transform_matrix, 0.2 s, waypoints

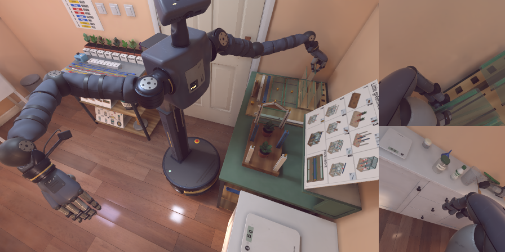R 160 -620 358, 0 0 -100, 100 0 0, 96, tips 15 -12 123, 21 106 124, 4 106 125, -13 107 122, -28 104 102. L 512 731 158, 7 -5 -100, -95 -29 -6, 0, tips 15 -38 124, 24 -50 125, 6 -52 125, -10 -41 58, -21 -41 53. Base. Camera 555 -517 913, -44 44 -79, 77 63 -8
right matrix: -0.002 1.000 -0.002 0.160 1.000 0.002 0.000 -0.620 0.000 -0.002 -1.000 0.358; gripper: 0.096; thumb: 0.015 -0.012 0.123; index: 0.021 0.106 0.124; middle: 0.004 0.106 0.125; ring: -0.013 0.107 0.122; little: -0.028 0.104 0.102
left matrix: 0.291 -0.954 0.073 0.512 -0.954 -0.295 -0.047 0.731 0.066 -0.056 -0.996 0.158; gripper: 0.000; thumb: 0.015 -0.038 0.124; index: 0.024 -0.050 0.125; middle: 0.006 -0.052 0.125; ring: -0.010 -0.041 0.058; little: -0.021 -0.041 0.053
base: 0.000 0.000 0.000

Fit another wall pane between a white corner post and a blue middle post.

right matrix: 0.000 1.000 0.000 0.161 1.000 0.000 0.000 -0.620 0.000 0.000 -1.000 0.358
left matrix: 0.291 -0.954 0.073 0.512 -0.954 -0.294 -0.048 0.731 0.067 -0.055 -0.996 0.164; thumb: 0.017 -0.055 0.117; index: 0.021 -0.041 0.122; middle: 0.006 -0.045 0.121; ring: -0.010 -0.042 0.057; little: -0.021 -0.041 0.052
